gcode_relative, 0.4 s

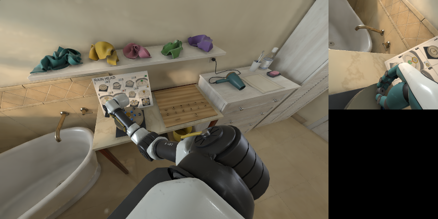R 626 -181 934, 1 0 -100, 96 27 1, 13, tips 15 31 124, 24 57 125, 6 60 125, -10 43 56, -22 41 51. Base. Head -47 48. Camera 44 -59 1558, 46 -49 -74, -73 -68 0

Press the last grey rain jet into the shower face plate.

G91 G1 X8.0 Y1.5 Z20.8 A0.7 B-1.9 C0.0 S36.7
M100 (thumb) -0.4 -14.5 1.1
M100 (index) 0.3 16.9 0.6
M100 (middle) -0.1 14.1 0.6
M100 (ring) 0.3 -1.0 3.3
M100 (little) 0.1 -1.5 3.0
